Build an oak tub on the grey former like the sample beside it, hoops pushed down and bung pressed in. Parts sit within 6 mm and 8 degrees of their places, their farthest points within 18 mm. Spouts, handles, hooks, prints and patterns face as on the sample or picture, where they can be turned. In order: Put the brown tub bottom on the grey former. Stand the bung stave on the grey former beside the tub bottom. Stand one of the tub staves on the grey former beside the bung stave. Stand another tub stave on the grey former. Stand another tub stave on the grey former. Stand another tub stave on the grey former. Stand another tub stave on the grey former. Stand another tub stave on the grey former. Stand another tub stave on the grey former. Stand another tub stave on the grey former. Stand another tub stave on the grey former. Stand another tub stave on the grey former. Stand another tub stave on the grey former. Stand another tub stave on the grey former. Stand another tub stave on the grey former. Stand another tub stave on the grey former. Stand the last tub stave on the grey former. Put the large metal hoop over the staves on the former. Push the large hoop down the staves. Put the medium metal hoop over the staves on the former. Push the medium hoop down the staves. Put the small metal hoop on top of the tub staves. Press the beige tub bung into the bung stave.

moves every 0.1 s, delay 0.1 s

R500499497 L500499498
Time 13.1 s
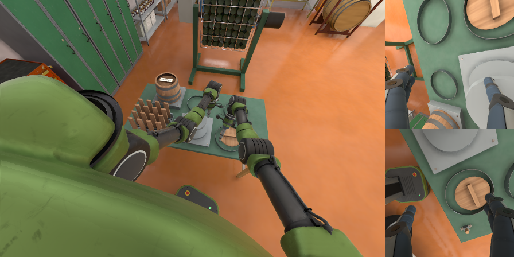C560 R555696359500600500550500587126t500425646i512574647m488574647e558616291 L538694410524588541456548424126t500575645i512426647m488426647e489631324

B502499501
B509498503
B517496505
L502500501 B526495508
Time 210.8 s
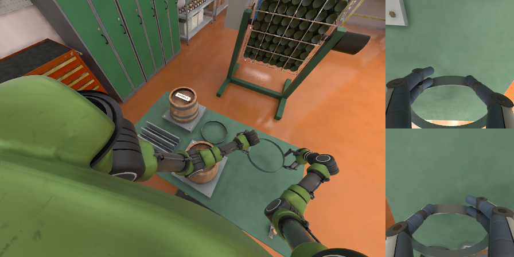C560 R651703310484598507474502403060t500461646i512537647m488539647e585647238 L594704335516598492552498586060t500538646i512462647m488460647e497645288

R473422496500488503500m500494499 L483416468499490498500
R467427493500486503500 L477421462499489498500m500506499
R457439485500486503500 L468434454499488497500
R447453478500486503500 L459448447499488497500m500506499
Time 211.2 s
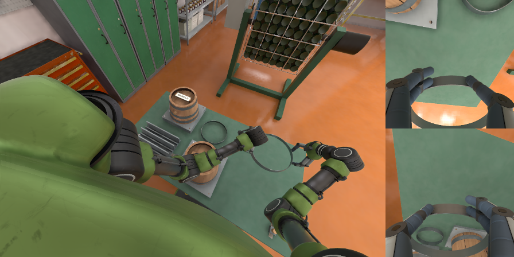C560 R644675307483598505487502401061t500460645i512537647m488538646e584647238 L584677324517598495540498592061t500539646i512462647m488461647e490649282

R438471471500486503500t500499500 L451466440499488497500t500502499
R432486466500486503500 L446480437499489497500m500507499
R428497462499487504500t500500501m500494500 L444491436499490498500
R426502459499489504500 L443497438499492498500
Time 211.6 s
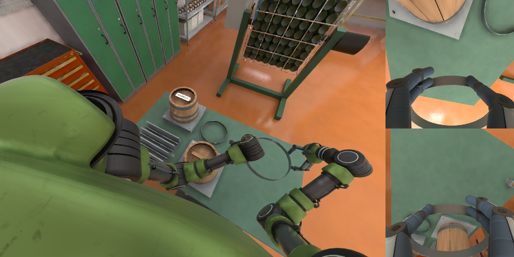C560 R629668299483599503500503400061t500460645i512537647m488539646e578650234 L568669307518598497528498596061t500540645i512462647m488461646e480653276

R427504457499492504500 L445499441499494497500
R429505456499494503500 L448500446499497497500m500508500
R437504461t500500499m500492499 L457499456t500501501
R448503468 L467499466m500509500
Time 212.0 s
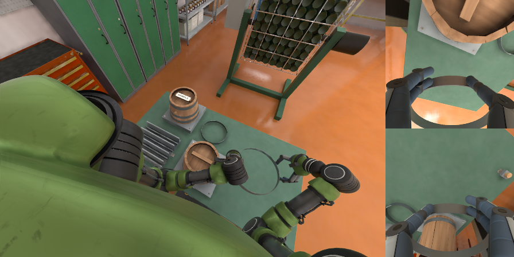C560 R610669285483599501507503400061t500461646i512537647m488539647e563655222 L548670289518598498521498598061t500540645i512462647m488461646e460656270

R460503477 L480498476
R471503484m500491499 L490498484m500510499
R479502490 L499497490
Rm500490499 L504497495m500510499
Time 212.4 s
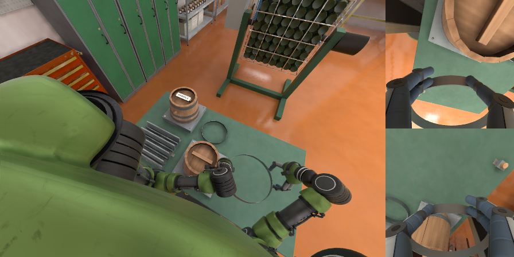C560 R601669278483599501508502400061t500461645i512537647m488540647e552656214 L539670282517598498521498598061t500539645i512462647m488461647e449655271

Rt500500501 L507497497
Rm500490499 Lm500511498
Rm500489499
Lm500511498
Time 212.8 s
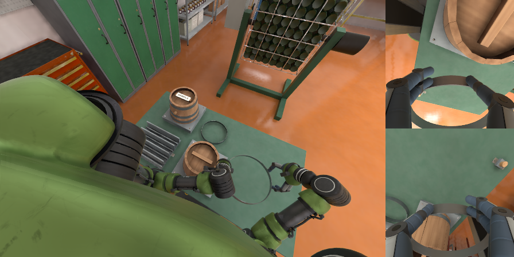C560 R600669277483598501507502400061t500461646i512537647m488539647e551655213 L538671281517599498521499598061t500540646i512462647m488461647e448655271

Lt500500501m500512498 B499502504
Rt500501500m500489499 B499507515
Lt500499500 B498514530
B497520545
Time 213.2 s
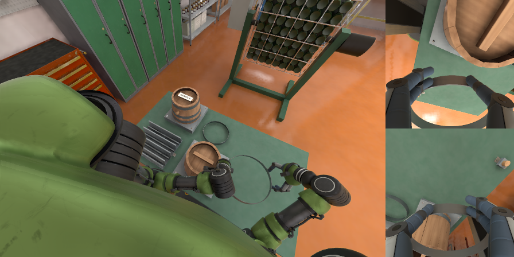C559 R599669278482598501507502400061t500460646i512537647m488539647e550656213 L537671282516599498521498598061t500540646i512462647m488461647e448655272

B495526557
Rt500502500m500488499 Lm500513498 B494530566
B494531570
Lt500499500 B494530569
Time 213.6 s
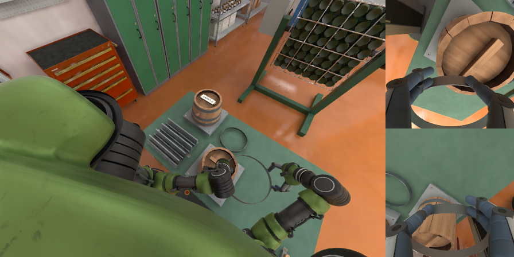C560 R599669277482598500507502400061t500460646i512537647m488539647e551655210 L537671281517599498521499598061t500540646i512462647m488461647e450655271

Lm500514498 B494528564
Rm500487499 B495525556
Lt500498500 B497520545
Rt500503499 B498513530
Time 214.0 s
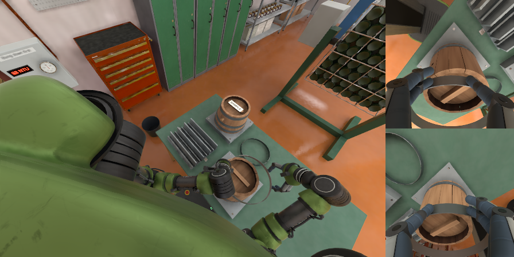C560 R600669277483598500507501400061t500460646i512537647m488539647e552655211 L538671281517599498521499598061t500540646i512462647m488461647e450655271

Rm500487498 Lm500515498 B499506514
hold
hold
Rm500486498 Lm500516497
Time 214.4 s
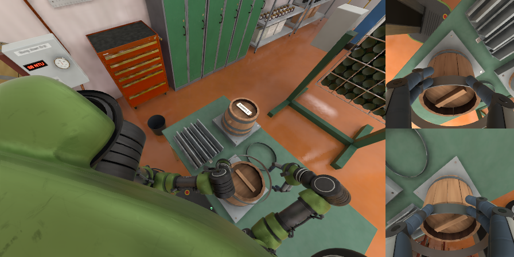C560 R600669277483598500507501400061t500460645i512537647m488539647e551655213 L538671281517599498521498598061t500540646i512462647m488461647e448655271

Rt500504500
L507496499t500497499
hold
Rm500485498 Lm500517497
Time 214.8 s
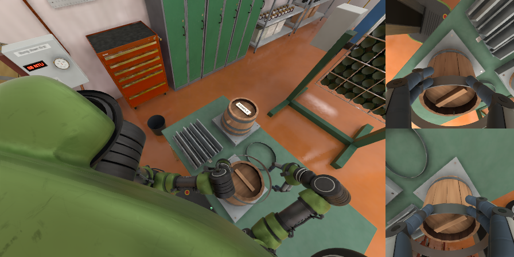C560 R600669277483598500507502400061t500460645i512537647m488539647e551655213 L538671281517599498521499598061t500540645i512462647m488461647e448655271

hold
Rt500504501
Rt500505501 Lt500496500
Rm500485497 Lm500517497
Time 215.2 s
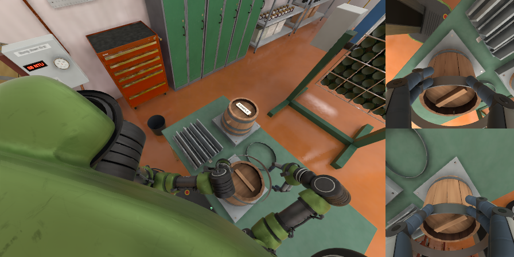C560 R600669277482598501507502400061t500460646i512537647m488539647e550655213 L538671281517599498521499598061t500540645i512462647m488461647e448655271

R489501499t500505500m500484497 Lm500518497
Rt500503500i500502500m500486498 Lt500497501i500498500m500516498
R490507497499498504500 L510501497500501497500
R492515496499498505500 L511507496500501498500
R492529496m500486497 L512521495t500498500m500516497
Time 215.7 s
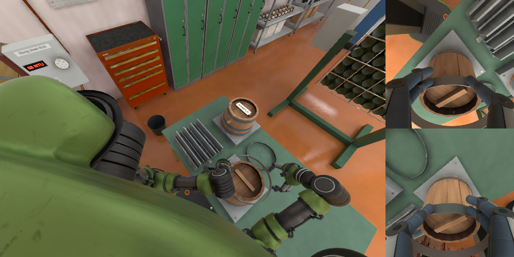C560 R600671277482598500507502400061t500460646i512539647m488539647e550655213 L538672281516599498521499598062t500540646i512461647m488461647e448655271

R491543496t500502499 L511536496
R490557497 L510551497
R488566497 L509560498m500515498
R488563498m500487498 L508557498
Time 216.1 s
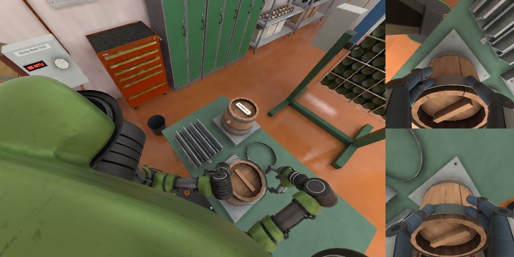C560 R601687277481598500507502400062t500460645i512539647m488538646e546655210 L539687280515599498520499598062t500540646i512461647m488462646e443654272

R488554498 L508548498m500514498
R489540498m500488498 L509534498
R489528498m500488499 L509523498
R496516497500499502500 L502512500
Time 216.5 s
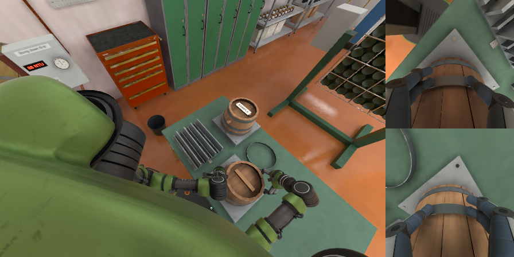C560 R601701276481598500508502400062t500460645i512539647m488538646e544655208 L538701280516599498521499598062t500540646i512461647m488462646e441654272

R504507497 L492505502500502495500m500513498
R505500498500500501500m500489499 L492499503
R503491500m500492499 L494491503m500510499
R499482500t500500501m500498500 L499483501t500501500m500503500
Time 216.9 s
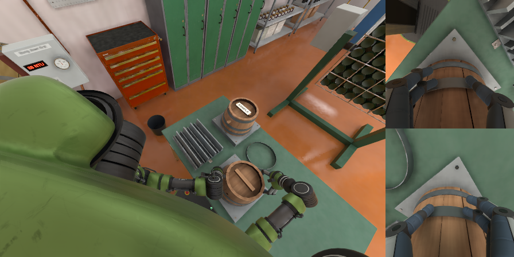C560 R602702276479598500508501400056t500462645i512539647m488529645e544655209 L537702281519598497522498598055t500538646i512461647m488472645e437653272

R497479500t500498500m500507501 L502479500t500502500m500498501
R491483499m500510501 L508483498m500491502
R485490500t500498500m500509501 L514490498m500489502
R485498500 L513498498m500491501
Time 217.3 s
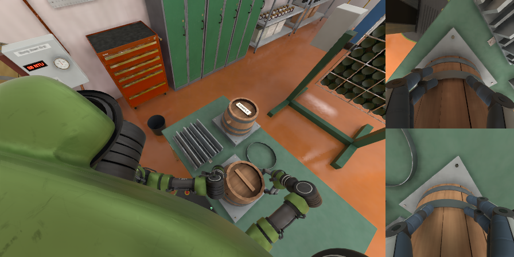C560 R600696276480598500508502400060t500460645i512539647m488535646e544655209 L538697281520598497522498598059t500540646i512461647m488468646e438653272

R491505500m500503500 L508505499
R496510500 L503510499m500497500
R496516499 L501515499m500499500
R497520498 L500518499
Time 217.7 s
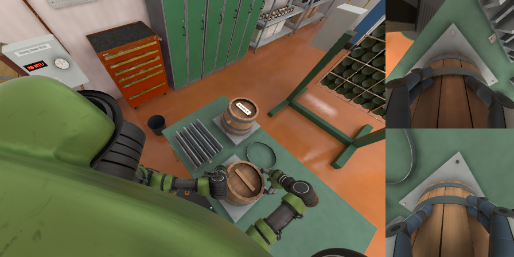C560 R598697277480598500507502400064t500459645i512539647m488541646e543655207 L541698281519598498522498598064t500541646i512461647m488459646e441654272

R498523498m500499501 L500522499
R498522498m500499502 L500518500
R498517498t500502500m500498502 L500514499m500502501
R502509497t500503500i500498500 L495507500t500499500m500501501
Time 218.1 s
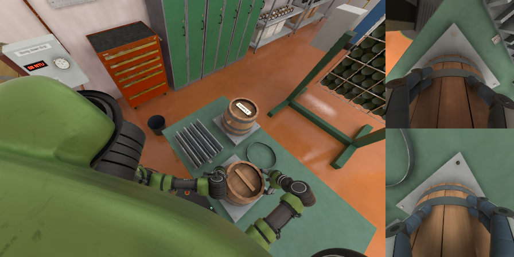C559 R599701277480598500507501400066t500458645i512539647m488542645e544655208 L541702281521598497521499598066t500542645i512461647m488458645e440654272

R508500497t500508500i500495500m500494501 L490499500t500494500i500504499m500505501
R510497498t500513499i500491499m500490500 L489497501t500489499i500508499m500508501
Rt500513499m500491500 Lt500487498i500509499m500510500
Rt500498500i500503500m500501500 L496496500t500503500i500497500m500499500
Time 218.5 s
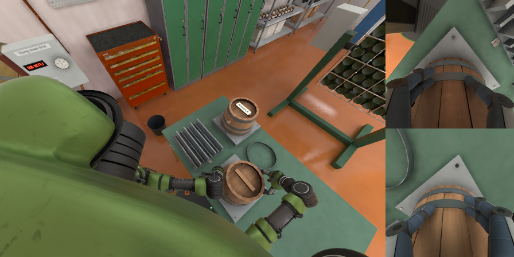C560 R601701276479598500508501400051t500466645i512533646m488535646e544655208 L538701281520598497522498598053t500535645i512466646m488464646e437653272

Rt500492501i500508501m500506501 L497498499t500508501
hold
Ri500504500
Rt500498500
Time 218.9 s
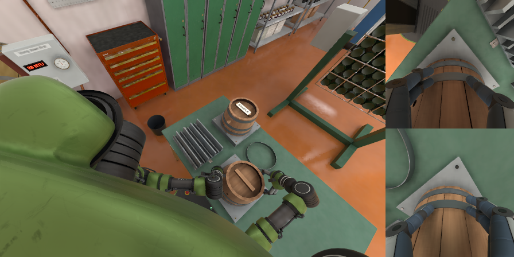C560 R601701276479598500508502400062t500460646i512539647m488539647e544655209 L537701281520598497522498597062t500540645i512461646m488462646e437653272

hold
R501500500 L501500500
hold
R501500500 L501500499
hold
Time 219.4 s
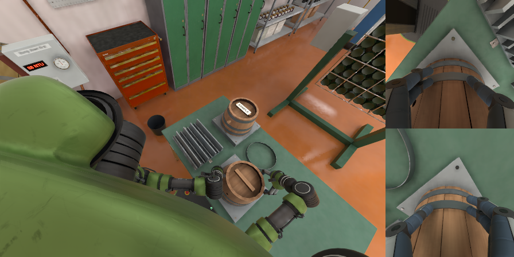C560 R602701276479598500508502400063t500460645i512540646m488539647e545655209 L537701281520598497522498597062t500541645i512461646m488461646e437653272

hold
hold
R505502503t500501500i500499500m500499500 L493500507501501500500t500499500i500501500m500501500
R511504508500501500500t500505500i500496500m500496500 L487501518501503500500t500494499i500504500m500504500
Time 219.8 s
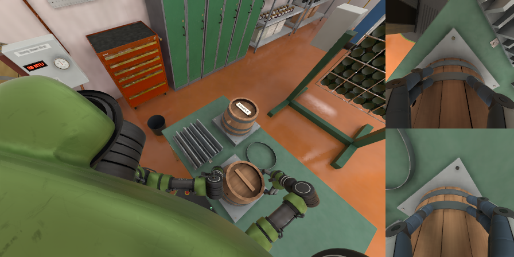C560 R602701276479598500508502400063t500460645i512540646m488539647e545655209 L538701281520598497522498597062t500541645i512461646m488461646e437653272

R521507515500502500500t500502500i500498500m500499500 L487503537502503500500t500497500i500502500m500502500
R530509523500504499500t500506499i500495500m500495499 L493506553503503500500t500500501i500500501m500500501
R538512529501505499500t500499500i500501500m500501500 L507508565t500502500i500499500m500499500
R545514534501506500500i500501500m500501500 L520510570503501499500t500501500m500499500
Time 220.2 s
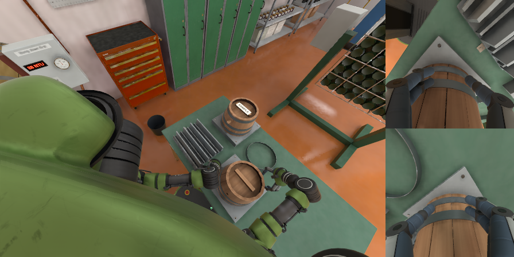C560 R611704283480598501504501400055t500464645i512536646m488536646e554656215 L535703296519598499526496597059t500538646i512463647m488463647e435653267

R548516537501506500500 L536512569503502499500
R550516538500506500500 L547513564503503499500
R549516539500507499500 L558514556502505499500
R549515539500507499500 L565515547500506499500
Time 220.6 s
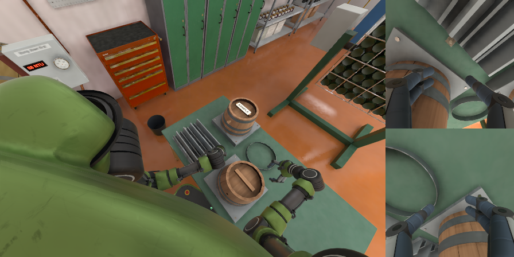C560 R625709294479598502498502400059t500462645i512537646m488537647e564655223 L546706315520598500528494596059t500539645i512463646m488462647e447655266

R548514539501507499500 L570515539499507500500
R548513538501507499500 L573515533499508500500
R544512535500507499500 L575514529499509500500
R538510530500507499500 L573513526499509500500
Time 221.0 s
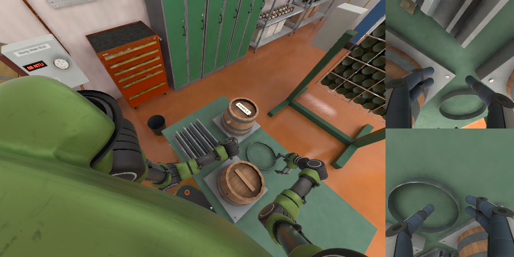C560 R641714307479598504490502400059t500462645i512537646m488537647e580650234 L569712328519598497536496593059t500539645i512463646m488462647e470655276

R530507524500506499500 L564511523498508500500
R523505519500505499500 L552509518498507500500
R516503513500504499500 L538506513499505500500
R510501509 L526503509500504499500
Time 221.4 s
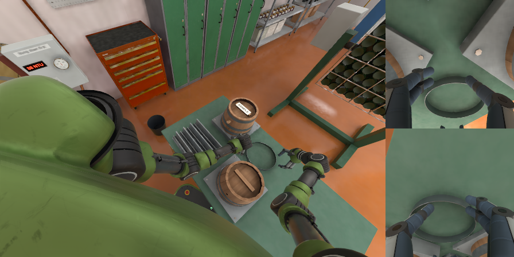C560 R651717315480598504484501401059t500462645i512537646m488537647e591643243 L589716336518598493544498590059t500539645i512463646m488462647e492647286

R505500505 L514501505500502499500
hold
hold
hold
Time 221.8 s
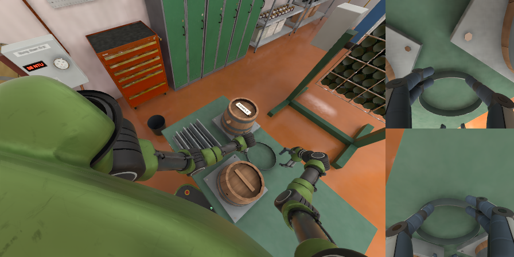C560 R653718317480598505482501402059t500462645i512537646m488537647e594640246 L594717338518598492546498589059t500539645i512463646m488462647e499643290

hold
hold
hold
R498498499 L498498499
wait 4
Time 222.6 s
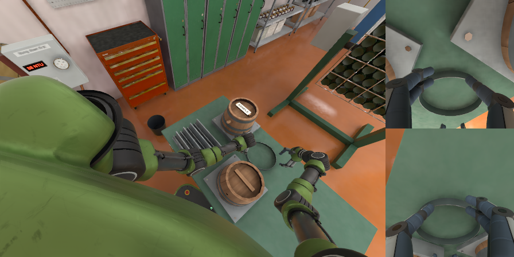C560 R653717317480598505482501402059t500462645i512537646m488537647e594640246 L594717338519598493546498589059t500539645i512463646m488462647e499643290

R498505499 L501507498
R498512499 L502514497
R498518499 L503520497500501500500
R498520500 L503521497
R496518501 L504519498
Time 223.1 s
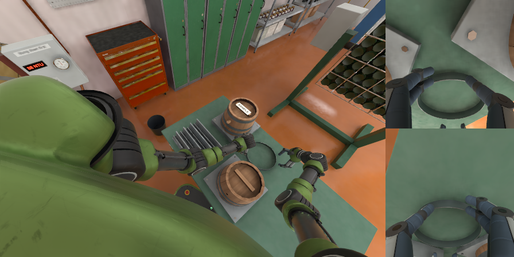C560 R653721317480598505482501402059t500462645i512537646m488537647e595640247 L595721337518598492547498588059t500539645i512463646m488462647e501642290

R494515501 L504516497
R490509502 L507509497
R489504502 L508504495
R488500503 L509500495
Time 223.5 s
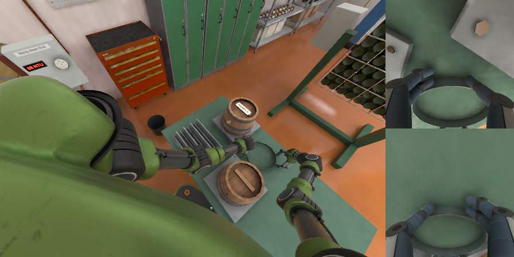C560 R651727317480598505482501402059t500462645i512537646m488537647e595639248 L597727336518598492547498588059t500539645i512463646m488462647e506639292

R488499503 L509499496
R488499503t500499500 L508498496t500501500
R489498503 L508496496i500499501
R489493502 L508490496m500503501
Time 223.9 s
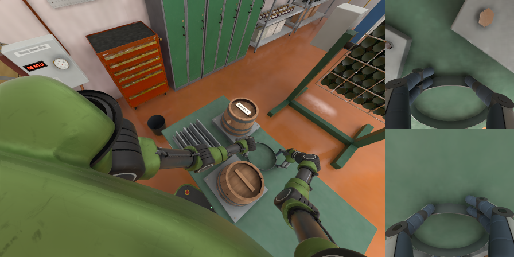C560 R651726318482598505481502402060t500462645i512537646m488541647e594640247 L598727336517598493547499588059t500537645i512463646m488459646e508638292

R489484502t500498500m500495499 L507481496t500503501m500504501
R489469501m500493499 L507464496m500505500
R487454500 L505447495m500506500
R484438497500499502500m500492499 L501431491500499497500
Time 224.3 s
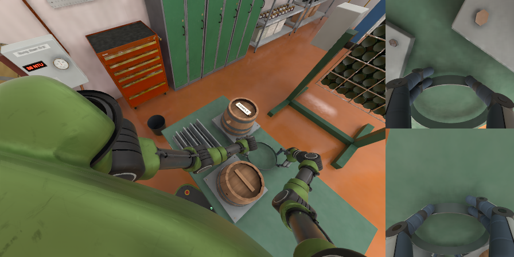C560 R650720318482598505482502402061t500462645i512538646m488542646e590642245 L598721335516598493547499588061t500538646i512462647m488459647e504640290

R480427494500498502500m500491500 L496420486500498498500t500502500m500507499
R476421492500495503500 L492414480499496498500
R473420491500493503500t500499501m500491500 L487414475499494498500m500508499
R469422488500492503500t500503500i500498500m500496500 L482417469499492497500
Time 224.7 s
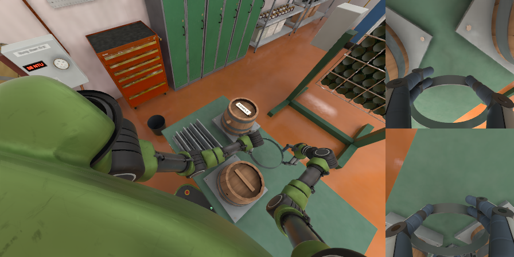C560 R648700316483598505484502401062t500460645i512538646m488540646e587645242 L595701333516598494545498589061t500539646i512462647m488460647e498644287

R463427485500491503500t500508499i500494499m500494499 L477422463499491497500
R454438477499490503500t500513498i500491499m500491499 L468433455499491498500m500509499
R445452469499490503500 L459446448499490498500m500510499
R437471462499490503500t500507499i500498500m500491500 L451465442499490498500m500511499
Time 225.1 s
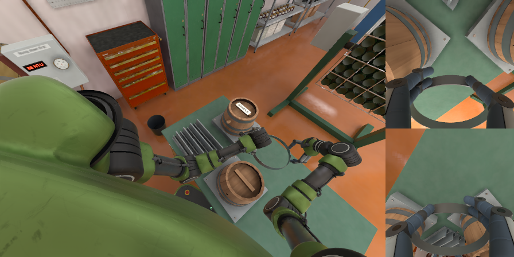C560 R640675311483598504493502400058t500463645i512533646m488543646e584647240 L586677323517598495537498593061t500539646i512462647m488459647e492648282

R432485458500490503500t500503500i500502501m500491500 L447480439499490498500t500502500m500512499
R429496454500491503500t500501500i500504501m500492500 L444491438499491498500t500500499i500501500m500506500
R428501452499492503500t500500501i500504501m500493500 L444497438499492498500t500495499i500504499
R428504451t500499500i500504500m500494500 L445500441t500491499i500507499m500508499
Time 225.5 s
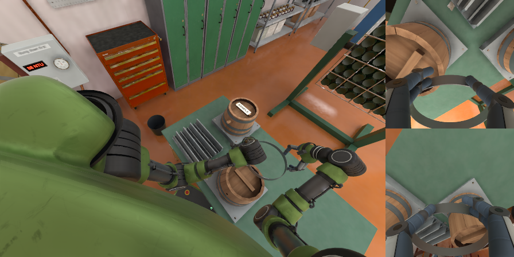C560 R620668296483598502504502400057t500465645i512532646m488544647e569653228 L566669302518598497526498596061t500538645i512462647m488458647e473654272

R431504451t500498500m500494500 L448500445t500489499i500508499m500510499
R441504458499498503500 L457500455t500493499i500504499m500510499
R452503466i500502500m500492500 L467499465499499498500t500496500i500499500m500510500
R464502476i500501500m500491500 L479499475t500499500m500509500
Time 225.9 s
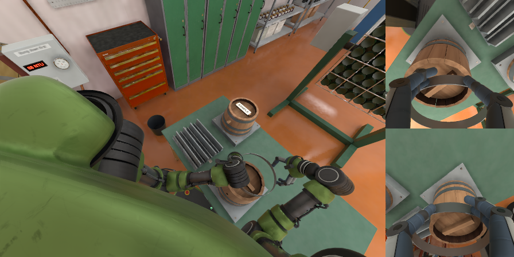C560 R604669283482598500508502400060t500465645i512535646m488547647e557656218 L550670287518598498523498597055t500534645i512469646m488454646e459656270

R473502484t500501500i500498500m500490500 L489498483t500501500i500496501m500508500
Rt500503500i500497500m500489500 L497498490t500502500m500507500
R487501495i500497500m500488500 Li500497500
Lt500502500
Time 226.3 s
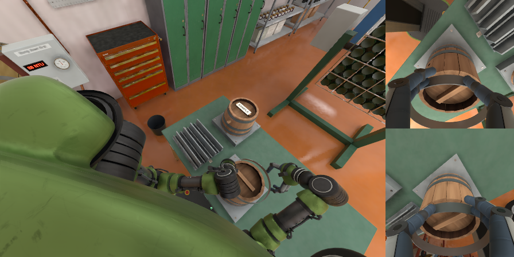C560 R597669277482598500508502400059t500465645i512535646m488547647e549655212 L542670281517598498523498597058t500534645i512466646m488453646e452655271

Rt500501500i500500499m500489500 L506497498500500497500t500503501i500498500m500506500
Rt500499500i500501500m500490500
Ri500502500m500491500
R491504501t500498501 L507499500i500499500
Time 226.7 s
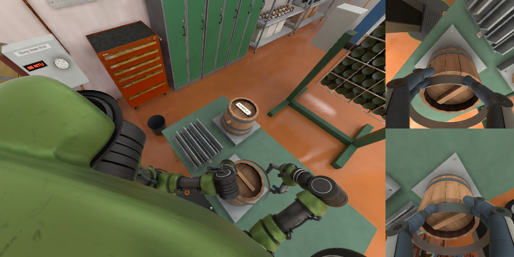C560 R596669276482598500508501400059t500465645i512534646m488547647e549655211 L542670280518598498523498597060t500535645i512464646m488453646e452655271

R492510504501500503500t500497501i500503500 L507504503500500498500t500504500i500498500
R492519505t500496501i500504501m500492500 L508514505t500505500i500497500m500507500
R493530505t500495500i500504500 L508524505501500498500
R492535503i500503500m500491500 L507531503t500504500m500508500
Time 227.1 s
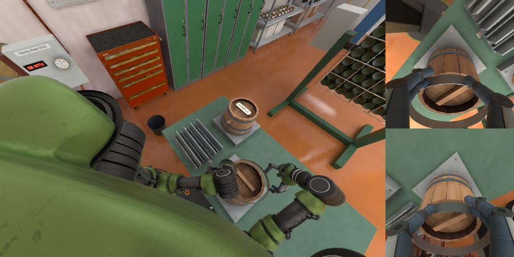C560 R596673278481598501508502400062t500463646i512537647m488547647e548655211 L542673281517599498523498597063t500538645i512462646m488454646e450655271

R491535501t500495500m500490500 L507531501500499498500t500504500m500509500
R491530500m500489500 L506526499m500510500
R491524499m500487500 L506521499t500503500m500512500
R492520500t500505500i500497500m500494500 L506517499t500495500i500503500m500505501
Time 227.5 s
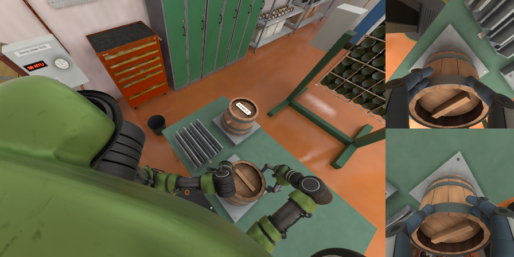C559 R597681279481598500509502400068t500459645i512539647m488547646e546655209 L543682282517599498523498597067t500541645i512461646m488453646e448655271

R492514500t500515498i500491499m500490500 L506511500t500486499i500508500m500509501
R497507497t500524495i500484497m500482499 L500504498t500478496i500514498m500516499
R506500490t500527494i500483497m500476499 L489497494500499498500t500474495i500516497m500522499
R510496487499501501500t500520497i500492499m500479500 L484494491500500498500t500480496i500508498m500519499
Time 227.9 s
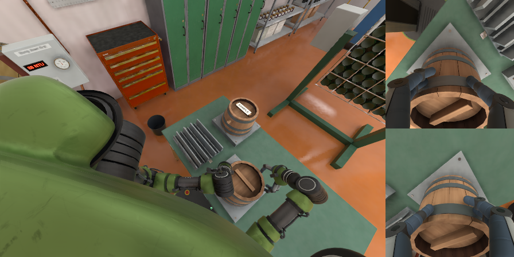C560 R597685279480598501509502400062t500462644i512531645m488551645e546655208 L543686282518598498523498597062t500539645i512468646m488451646e446655271

R508494490i500496500m500484499 L487492493t500489499i500505500m500515499
Rt500491503i500509502m500495500 L491495496500500499500t500509503i500492502m500504500
Rt500481504i500514502m500505501 Lt500519504i500487502m500494501
Rt500480503i500516502m500509501 Lt500519503i500485502m500491501
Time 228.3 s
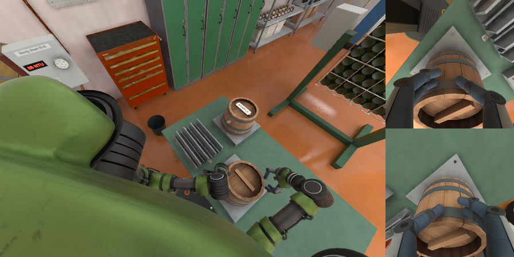C559 R599684276479598500508502400031t500479642i512524645m488530645e546655210 L539684281520598498523498597031t500521643i512476645m488470645e441654272

Rm500508501 Lm500492501
Li500495500
Lt500502500
L499500499
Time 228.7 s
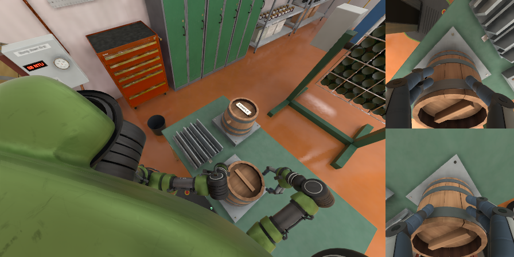C560 R600684276479598500508501400062t500460645i512539647m488539647e546655210 L538684280520598498522498597061t500540646i512461647m488461647e441654272

R500500499
hold
hold
L500500499
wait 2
R508504495500503499500 L498497499
